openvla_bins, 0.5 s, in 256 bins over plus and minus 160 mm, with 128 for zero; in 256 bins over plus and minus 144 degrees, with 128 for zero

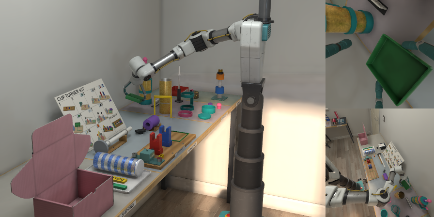R -155 -90 2832, -6 51 86, -34 80 -49, 106, tips 0 -67 199, 49 26 200, -49 27 200. Base. Camera 869, 0 -96 -30

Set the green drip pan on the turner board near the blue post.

156 118 62 113 143 150 134 128 128 128 128 128 128 128 128 128 128 128 128
